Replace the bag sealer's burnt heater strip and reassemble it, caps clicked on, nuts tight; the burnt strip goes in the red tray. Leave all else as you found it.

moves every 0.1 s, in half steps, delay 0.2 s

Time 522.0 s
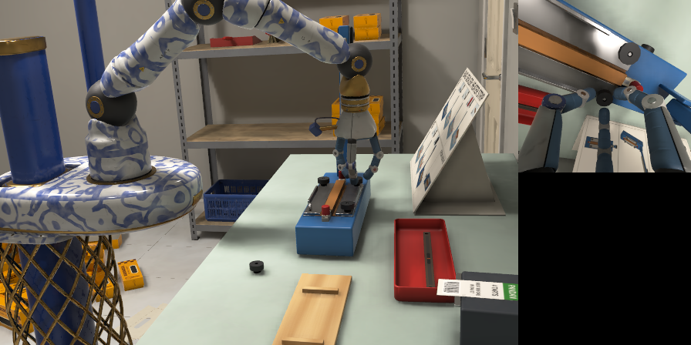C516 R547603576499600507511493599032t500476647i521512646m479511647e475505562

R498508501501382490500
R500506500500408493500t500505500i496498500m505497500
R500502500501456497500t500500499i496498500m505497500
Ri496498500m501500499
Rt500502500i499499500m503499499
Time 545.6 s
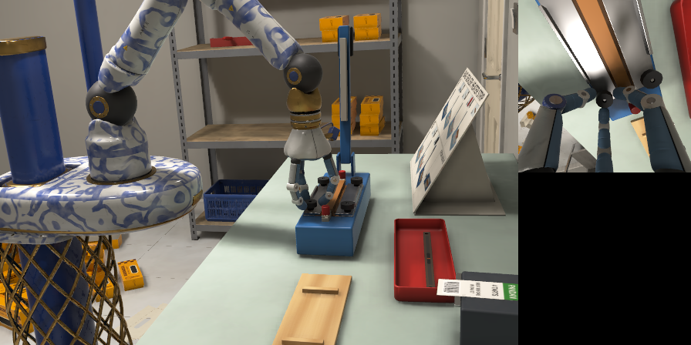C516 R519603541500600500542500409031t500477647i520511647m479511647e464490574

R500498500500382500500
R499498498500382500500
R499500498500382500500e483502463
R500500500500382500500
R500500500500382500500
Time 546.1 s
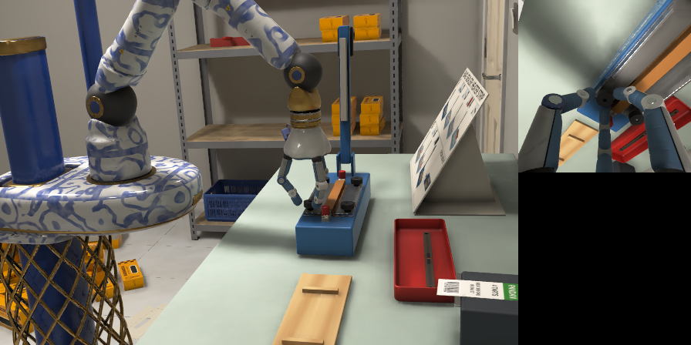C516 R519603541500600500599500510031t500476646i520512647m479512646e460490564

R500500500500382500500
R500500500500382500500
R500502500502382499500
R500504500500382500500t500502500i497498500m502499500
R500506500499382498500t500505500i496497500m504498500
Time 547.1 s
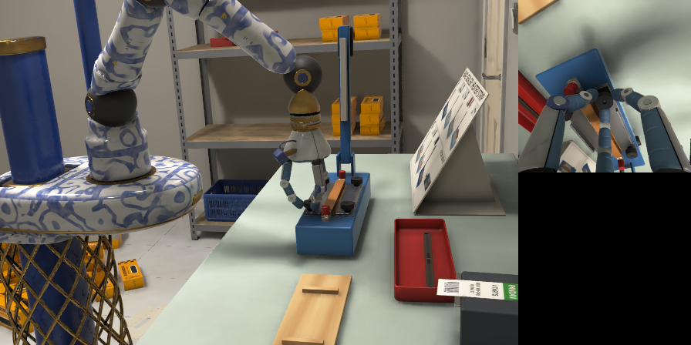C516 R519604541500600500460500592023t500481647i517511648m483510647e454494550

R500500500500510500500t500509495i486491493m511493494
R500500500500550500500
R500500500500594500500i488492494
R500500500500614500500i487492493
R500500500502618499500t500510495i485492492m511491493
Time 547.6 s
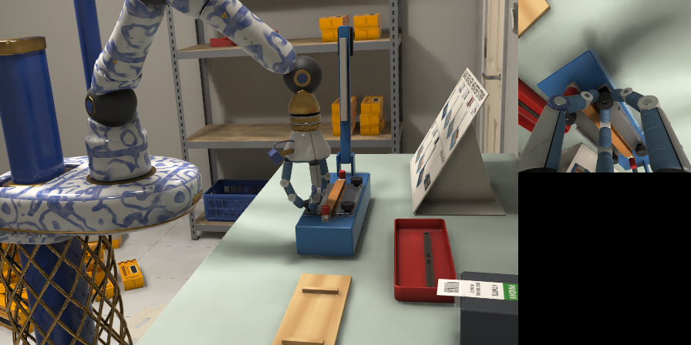C516 R519604541500600500496500600021t500482646i516510647m485510646e455493553

R500498500503618501500t500511495i483491491m513490492
R500498500501618502500t500512495
R502498499501618502500
R500498500500618500500
R500498500500618500500
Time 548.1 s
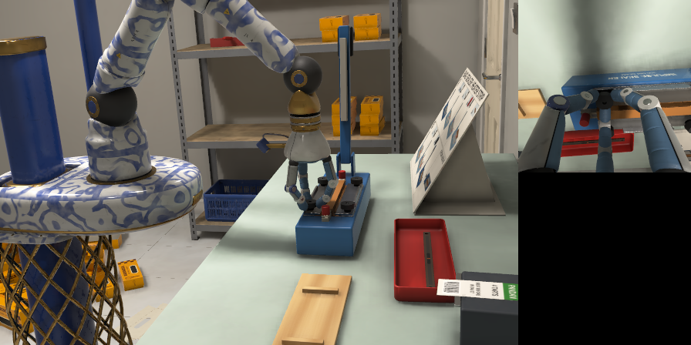C516 R519604541500600501588499548020t500482646i516509646m485510646e459491561

R500500500500618500500
R499500498500618500500
R499498498501618502500
R500498500501618502500
R500500500500616500500
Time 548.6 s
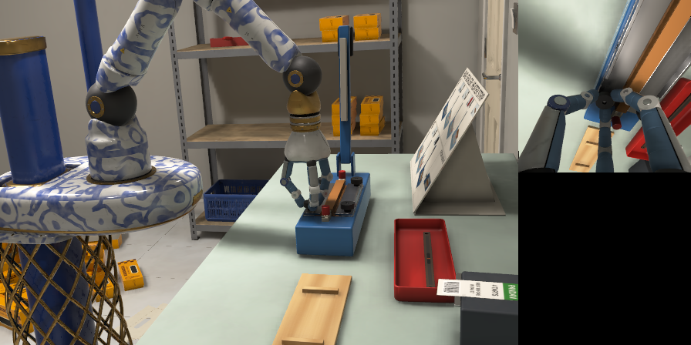C516 R519604541500600501581500441020t500482646i516509646m485510646e463490569

R499500498500616500500
R499498498500618500500
R500498500500618500500
R498500501500618500500
R498500501501618502500
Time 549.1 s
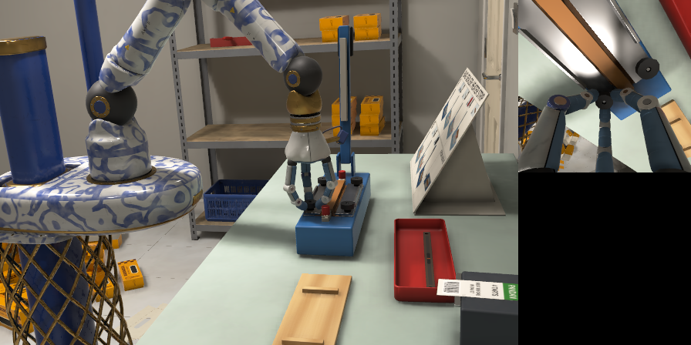C516 R519604541501600501483501401020t500482646i515509646m485510646e467491577

R500498500501618502500
R500498500498618501500
R500498500498610501500t500510496i488493494m510492495
R500498500500570500500t500503498i496498498m503497498
R500498500500518500500t500499500i501500500m499500500
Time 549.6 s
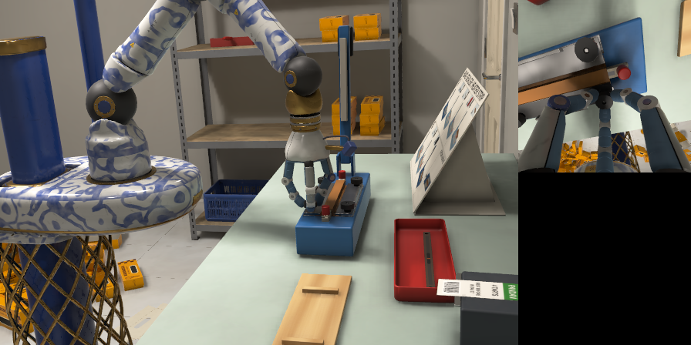C516 R519604541501600500405501470020t500482646i516510646m485510646e471493586

R500496500500456500500t500498500i501500500m499501500
R500494500500406500500t500498500i501501500m499501500
R498492501500384500500t500498500i502501500m499501500
R500494500499382498500t500498500m498501500
R500498500499382498500
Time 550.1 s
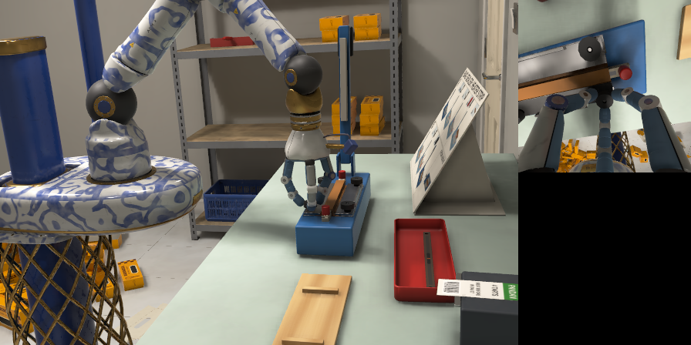C516 R519603541500600500429501430026t500479647i518511647m482511646e469492582

R499498498500382500500t500498500i502501500
R500498500500382500500
R500500500500382500500m499500500
R500500500500382500500
R500500500500382500500
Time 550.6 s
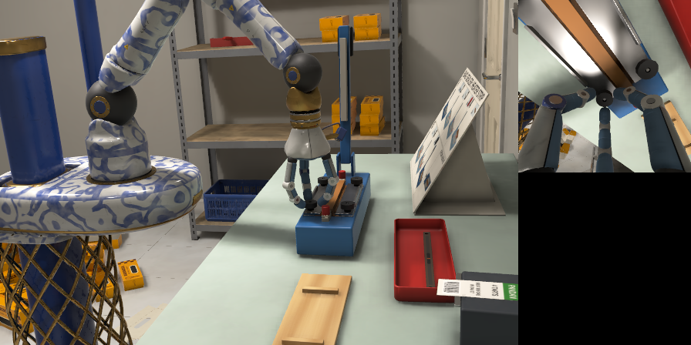C516 R519603541501600500532500405031t500476647i520512647m480512646e464490574

R500500500500382500500
R500500500500382500500
R500498500500382500500
R498498501500382500500
R500500500500382500500
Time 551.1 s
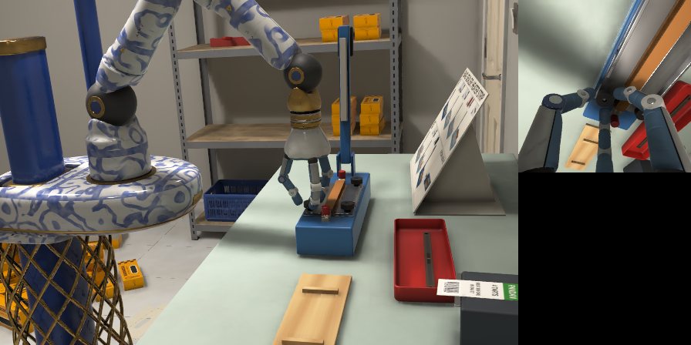C516 R519603541500600500599500488031t500476647i520512647m480512646e461490567

R500500500500382500500
R500500500500382500500e482506464
R500500500500382500500
R499502498502382499500
R500504500502384499500t500503500i497498500m502499500
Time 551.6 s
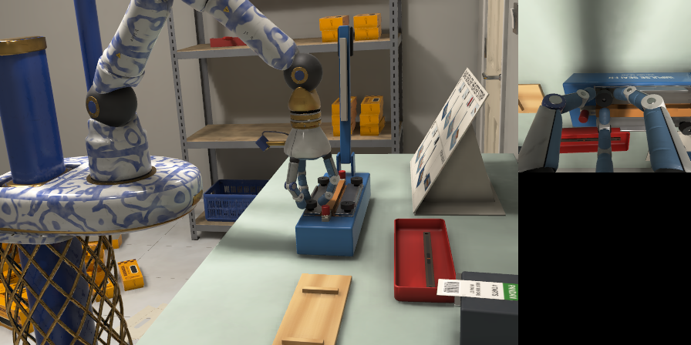C516 R519603541500600500554500584031t500476647i520512647m480512646e457491558

R500506500499382498500t500505500i495497500m504498500
R500506500499390498500t500505500i495497500
R498504501500432500500t500505500i495497499m504498500
R500502500500476500500t500501500i500499499m504498500
Rt500503498i495496497m504498498
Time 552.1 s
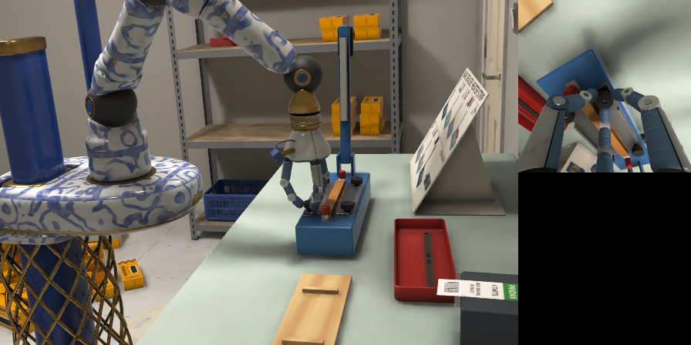C516 R519604541500600500462500592023t500481647i517510647m483510647e454494550

Rt500508496i489493494m510495495
R500500500500510500500t500510496i486492494m511494494
R500500500500550500500i488493494
R500500500500594500500t500509496i488494494
R500500500500614500500t500510496i486494494m512492494
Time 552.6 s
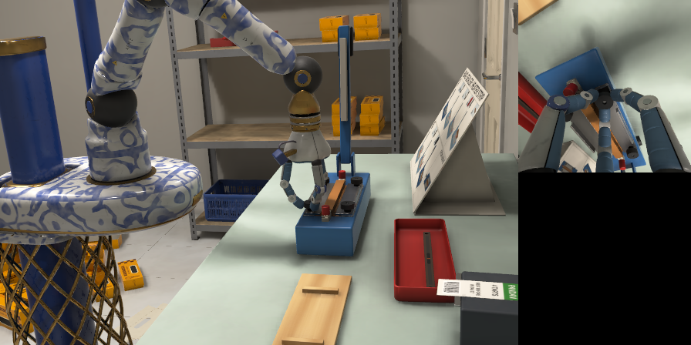C516 R519605541500600500475500597021t500482646i516509647m484510646e454493552

R500500500500618500500t500511495i484493492m513491493
R500500500500618500500t500512494i483492491m515490491
R500500500501618502500i482492491
R500498500501616502500
R500498500500618500500
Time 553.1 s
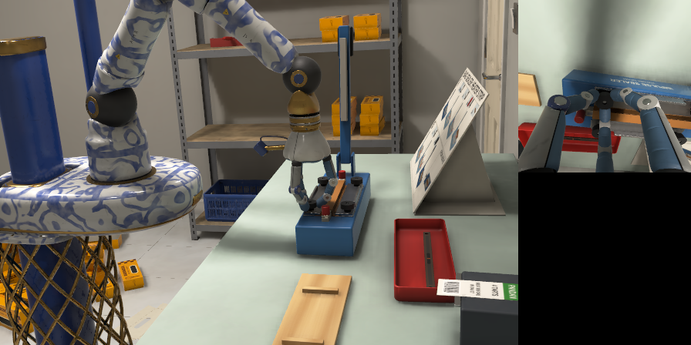C516 R519605541501600500568500574020t500483646i516509646m484510646e457491559

R500500500500618500500
R502500499500618500500
R502498499500618500500
R499498498500618500500
R499500498500618500500
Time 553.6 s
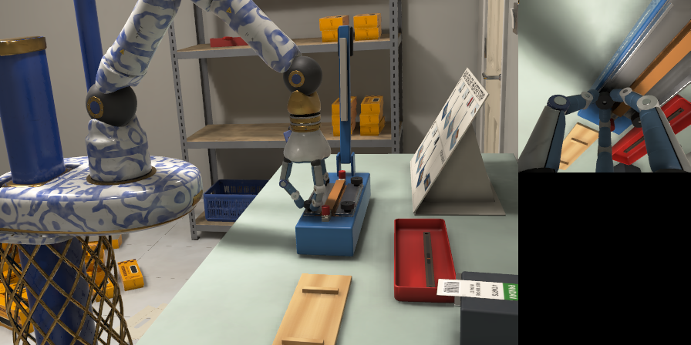C516 R519605541500600500592500461020t500482646i515509647m484509646e462490568

R499500498500616500500
R499498498500618500500
R499500498501618502500i482494491m515490491
R497500499501618502500
R497498499500616500500
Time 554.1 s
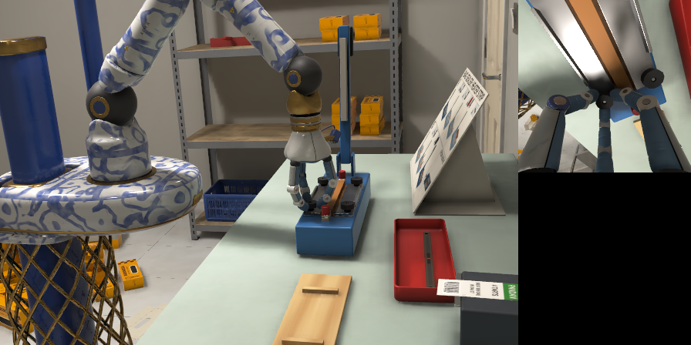C516 R519605541500600500505500400020t500482646i516509647m484509646e466491576

R497498499500618500500
R497500499500618500500
R498500501501618502500
R498498501501610502500t500509496i487495494m512492494
R498498501500570500500t500503499i495498498m504497498
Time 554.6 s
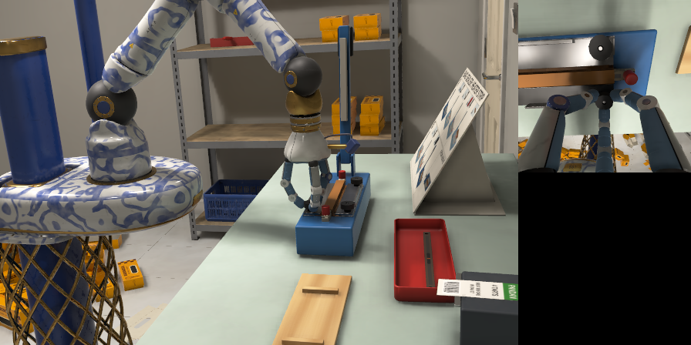C516 R519605541501600500418501442020t500482646i515509647m484509646e469492582

R498498501500518500500t500499500i501500500m500501500
R498496501500456500500t500499500i501501500m499501500
R498494501498406501500t500499500i501501500m499501500
R498492501497384499500t500498499i502501499m498501499
R500494500500380500500t500498499
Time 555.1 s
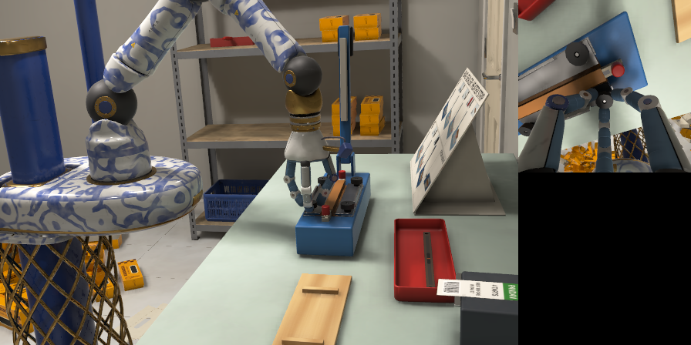C516 R519604541501600501409501458024t500479647i517510647m482510646e471493585

R500498500500382500500i502501500
R500500500500382500500
R500498500500382500500i502501500m499501500
R500498500500382500500t500499501m499501501
R500500500500382500500
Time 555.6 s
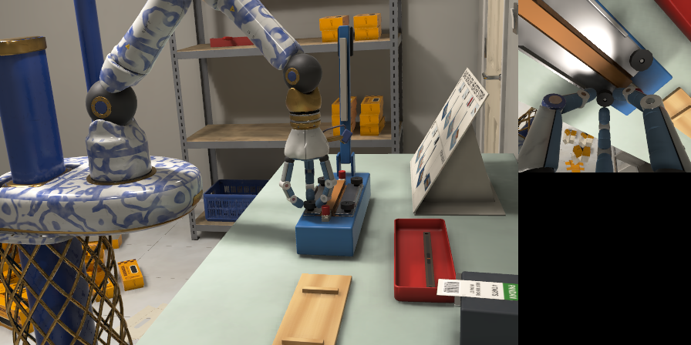C516 R519603541500600500510500401029t500477646i519511647m480511645e465490576

R500500500502382499500
R499500498502382499500
R499500498500382500500
R500500500500382500500
R501498502500382500500
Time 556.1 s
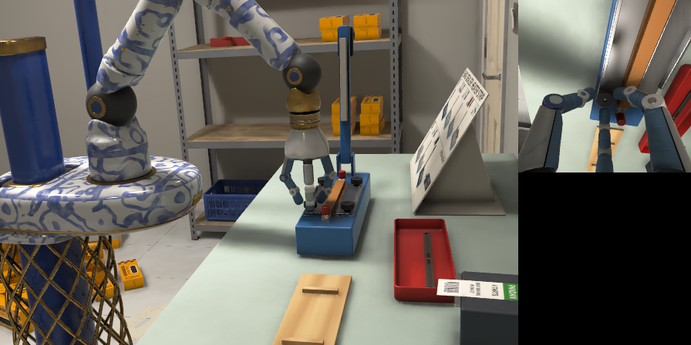C516 R519603541500600500594500466031t500476647i521512646m479512646e461490568

R500498500499384498500
R500500500499382498500
R500500500500382500500
R500500500500382500500
R500500500500382500500
